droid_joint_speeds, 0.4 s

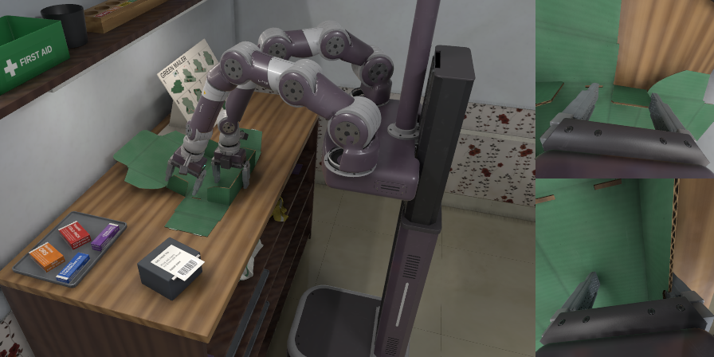R joints -25 58 24 73 0 25 -64, 463 -3 15, 0 0 -100, -100 2 0, 94. L joints -10 62 8 83 -30 7 -52, 587 108 56, 36 0 -93, 93 -3 36, 88. Torso joints 810. Base. Camera -23 1165 908, 24 -78 -57, -96 -29 -1

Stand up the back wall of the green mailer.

[0.00, 0.00, 0.00, 0.00, 0.00, 0.00, 0.00, 0.00, 0.01, -0.11, -0.06, -0.12, 0.80, 0.88, -0.79, 0.09, 0.001, 0.000, 0.000, 0.000]
